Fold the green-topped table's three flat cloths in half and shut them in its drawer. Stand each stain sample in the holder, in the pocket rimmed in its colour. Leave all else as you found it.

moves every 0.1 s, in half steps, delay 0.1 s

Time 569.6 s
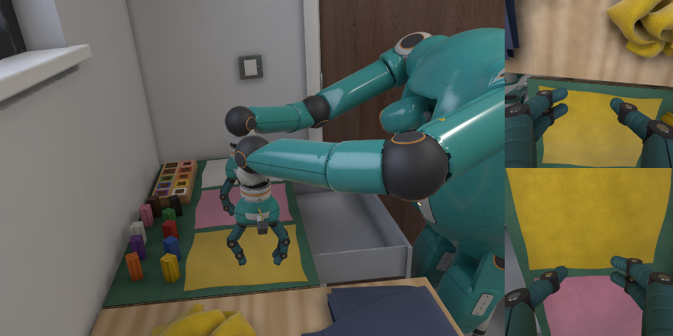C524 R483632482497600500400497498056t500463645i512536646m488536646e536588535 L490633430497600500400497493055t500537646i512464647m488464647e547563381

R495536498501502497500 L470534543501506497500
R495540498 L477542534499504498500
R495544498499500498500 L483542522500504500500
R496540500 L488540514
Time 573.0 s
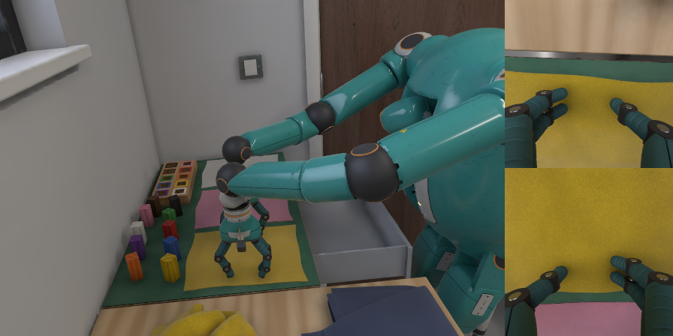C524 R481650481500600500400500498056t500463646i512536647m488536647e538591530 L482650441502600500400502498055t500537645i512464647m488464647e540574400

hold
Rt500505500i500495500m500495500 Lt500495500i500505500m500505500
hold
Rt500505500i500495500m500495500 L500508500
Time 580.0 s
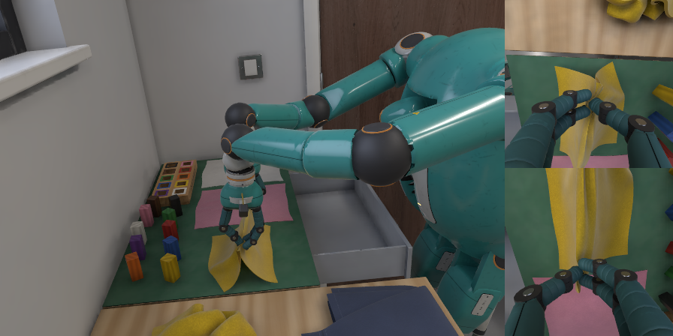C524 R482628481493600499400493498000t500483643i512495644m488493643e535587535 L483629441494600499400494498000t500509643i512495646m488495644e541562392

R504468498502500504500 L502468499499498503500
R503470501e493486509 L502470499499498503500
R503474501499500503500e492484512 L503474501499500503500
R503478501e494484511 L503478501501500502500
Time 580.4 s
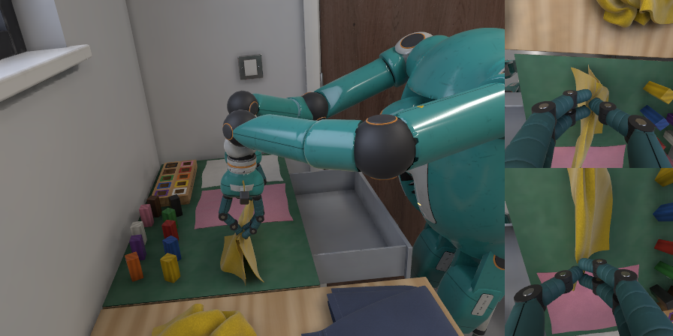C524 R483622481491600500400491498000t500483643i512495644m488493643e534584536 L483622442492600499400492497000t500509643i512495646m488495644e542558391

R502480499e495482509 L500480500501500502500
R500488500e494484507 L502488499
R500492500501500502500e495488509 L502492499
hold
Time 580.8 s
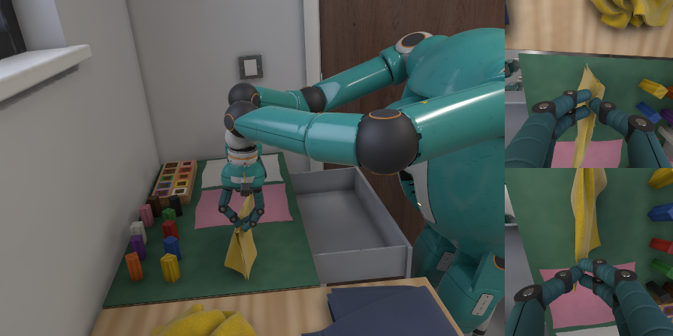C524 R483618481490599499401490497000t500483643i512495644m488493643e533581538 L484618442490600499401490497000t500509643i512495646m488495644e542556390

hold
hold
hold
hold
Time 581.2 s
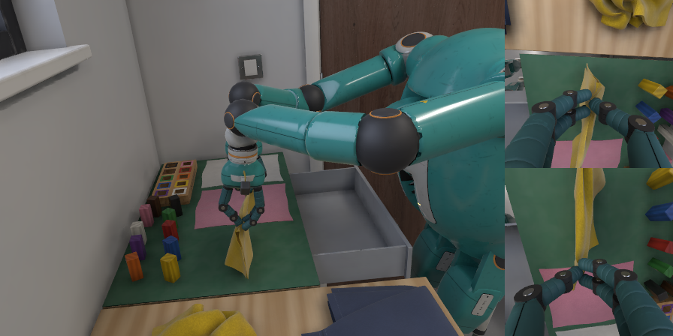C524 R483617481489599500401489498000t500483643i512495644m488493643e533580539 L484617442490600499401490497000t500509643i512495646m488495644e542556390

hold
hold
hold
hold
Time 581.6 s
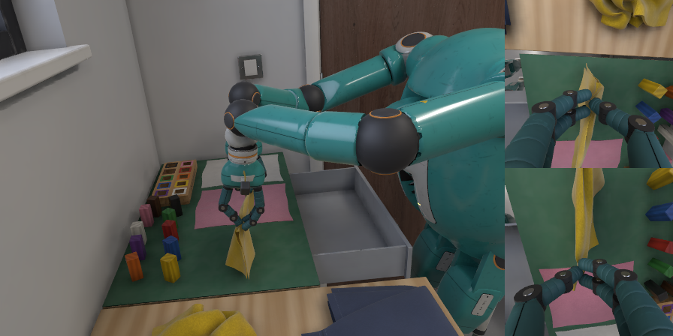C524 R483617481489599500401489498000t500483643i512495644m488493643e533580539 L484618442490600499401490497000t500509643i512495646m488495644e542556390

hold
hold
hold
hold
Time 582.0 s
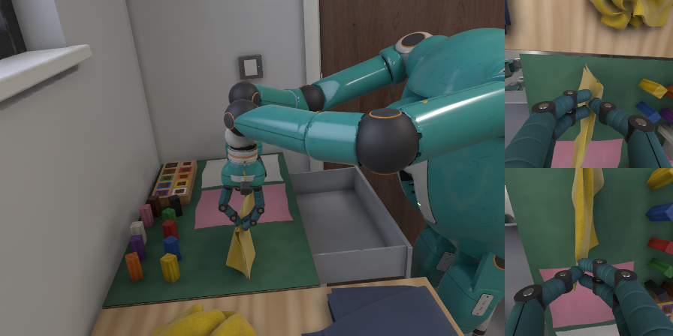C524 R483617481489599500401489498000t500483643i512495644m488493643e533580539 L484618442490600499401490497000t500509643i512495646m488495644e542556390

hold
hold
hold
hold
hold
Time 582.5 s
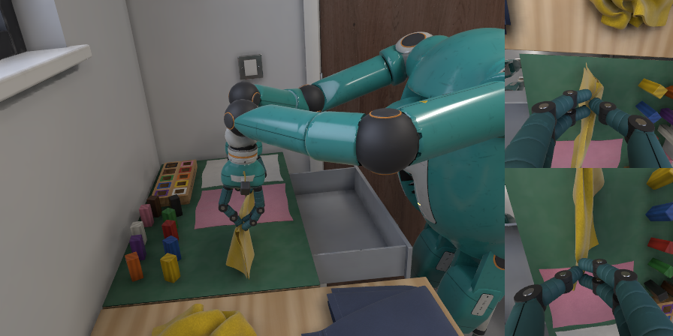C524 R483617481489599500401489498000t500483643i512495644m488493643e533580539 L484618442490600499400490497000t500509643i512495646m488495644e542556390

hold
hold
R503498503 L503498503499500503500
R506496504e497494514 L509496505
R509494507500498500500e496490521 L516492506
